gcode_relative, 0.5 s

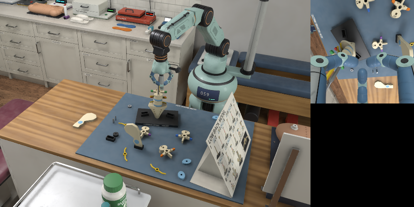R 564 -177 296, -7 5 -100, 76 -64 -9, 17, tips 0 -17 132, 14 8 133, -14 8 133. Base. Camera 1759 187 1054, -78 -26 -57, -33 94 3

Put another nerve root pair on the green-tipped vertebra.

G91 G1 X19.8 Y1.3 Z-68.4 A-3.0 B-0.8 C-18.7 S16.7
